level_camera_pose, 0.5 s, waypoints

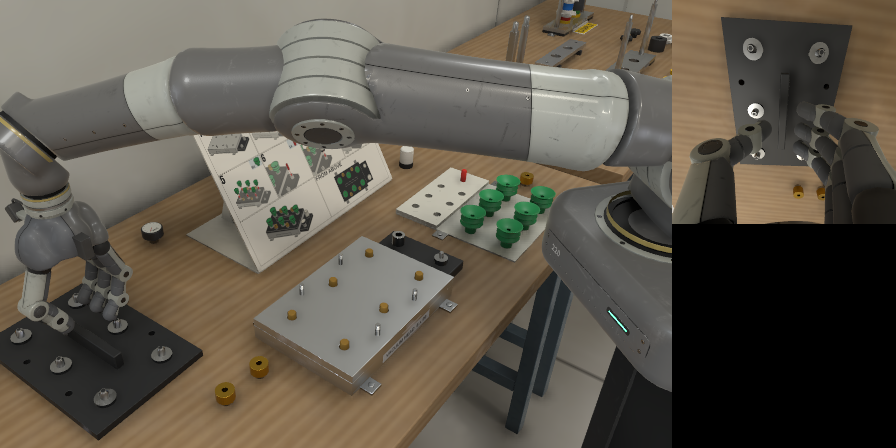R -365 623 697, 1 100 0, 59 0 81, 30, tips 0 -29 175, 30 25 178, 0 25 178, -30 25 178. Base. Camera 1510, 0 56 83, 100 0 0
R409656424501600500559500581030t500500500i500500500m500500500r500500500 B500500500

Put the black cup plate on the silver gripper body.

R408662424500600500559500581020t500504500i500495500m500495500r500495500
